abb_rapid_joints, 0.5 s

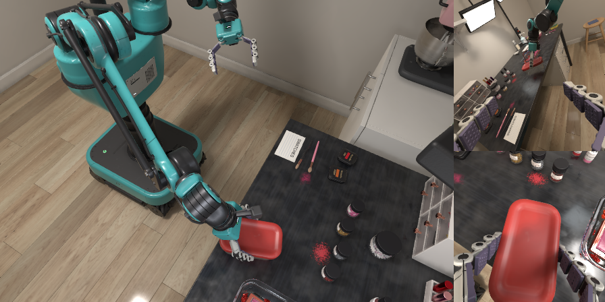R joints 23 66 124 26 72 -46, 783 -388 69, 45 26 -85, 34 -93 -10, 97. L joints 3 21 161 67 58 83, 510 -1 262, 56 -76 -34, -83 -47 -31, 116. Torso joints 143. Camera 829 -700 886, -24 53 -81, 87 48 5
T_ROB_R: MoveAbsJ [23.4,65.7,124.5,26.1,71.7,-46.1], vmax, fine, tool0;
T_ROB_R: g_MoveTo 96.6;
T_ROB_L: MoveAbsJ [2.7,21.3,161.1,66.9,58.5,83.2], vmax, fine, tool0;
T_ROB_L: g_MoveTo 116.0;
Set_torso [142.6];

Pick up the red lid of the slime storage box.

T_ROB_R: MoveAbsJ [21.8,64.2,129.0,22.2,67.2,-46.4], vmax, fine, tool0;
T_ROB_R: g_MoveTo 86.9;
